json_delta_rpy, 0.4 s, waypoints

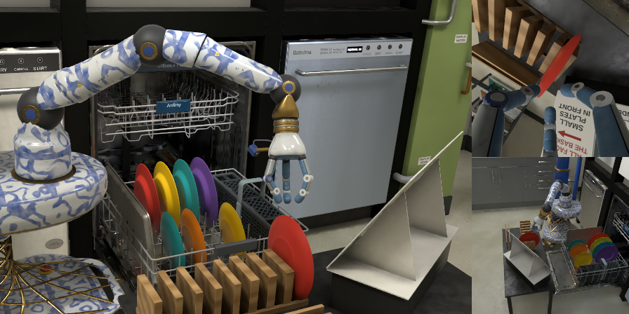R 528 -433 676, -13 -42 -90, 99 -1 -14, 34, tips 0 -25 147, 22 13 147, -22 12 146. Base. Camera -203 -1510 1264, 45 82 -36, 89 -46 6

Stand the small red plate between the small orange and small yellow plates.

{"arm": {"position": {"x": -0.6, "y": -41.7, "z": -5.3}, "rotation": {"roll": -0.4, "pitch": -0.2, "yaw": 0.1}, "thumb": {"thumb_x": 0.0, "thumb_y": -0.1, "thumb_z": 0.0}, "index": {"index_x": 0.1, "index_y": 0.0, "index_z": 0.0}, "middle": {"middle_x": 0.7, "middle_y": -0.1, "middle_z": -0.1}}, "base": {"forward": -0.1, "left": 0.0, "turn_left": 0.0}}
